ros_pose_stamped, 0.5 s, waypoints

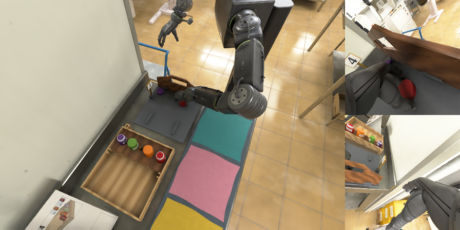R 378 -29 222, 0 0 -100, 92 39 0, 81, tips 13 -10 103, 18 89 104, 3 90 105, -11 90 102, -24 88 86. L 324 239 21, 0 0 -100, -64 77 0, 59, tips 13 -4 105, 20 -75 105, 6 -75 106, -9 -34 56, -18 -33 50. Base. Camera 381 839 857, 0 -53 -85, -100 5 -3
right_pose: {position: {x: 0.3783, y: -0.0289, z: 0.2224}, orientation: {x: 0.552, y: 0.834, z: -0.001, w: 0.001}}
right_gripper: {position: 0.0806}
right_thumb: {thumb_x: 0.0125, thumb_y: -0.0104, thumb_z: 0.1033}
right_index: {index_x: 0.0177, index_y: 0.0890, index_z: 0.1043}
right_middle: {middle_x: 0.0033, middle_y: 0.0896, middle_z: 0.1053}
right_ring: {ring_x: -0.0105, ring_y: 0.0899, ring_z: 0.1022}
right_little: {little_x: -0.0237, little_y: 0.0879, little_z: 0.0858}
left_pose: {position: {x: 0.3243, y: 0.2391, z: 0.0213}, orientation: {x: 0.342, y: -0.940, z: 0.000, w: 0.001}}
left_gripper: {position: 0.0589}
left_thumb: {thumb_x: 0.0126, thumb_y: -0.0035, thumb_z: 0.1047}
left_index: {index_x: 0.0198, index_y: -0.0751, index_z: 0.1055}
left_middle: {middle_x: 0.0056, middle_y: -0.0750, middle_z: 0.1058}
left_ring: {ring_x: -0.0085, ring_y: -0.0337, ring_z: 0.0557}
left_little: {little_x: -0.0181, little_y: -0.0325, little_z: 0.0502}
base: {forward: 0.0000, left: 0.0000, turn_left: 0.000}

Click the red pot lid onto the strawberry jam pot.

right_pose: {position: {x: 0.3784, y: -0.0288, z: 0.2225}, orientation: {x: 0.552, y: 0.834, z: -0.001, w: 0.001}}
left_pose: {position: {x: 0.3243, y: 0.2391, z: 0.0214}, orientation: {x: 0.342, y: -0.940, z: 0.000, w: 0.000}}
left_gripper: {position: 0.0431}
left_thumb: {thumb_x: 0.0127, thumb_y: -0.0108, thumb_z: 0.1047}
left_index: {index_x: 0.0197, index_y: -0.0665, index_z: 0.1055}
left_middle: {middle_x: 0.0055, middle_y: -0.0644, middle_z: 0.1058}
left_ring: {ring_x: -0.0086, ring_y: -0.0339, ring_z: 0.0551}
left_little: {little_x: -0.0179, little_y: -0.0325, little_z: 0.0503}
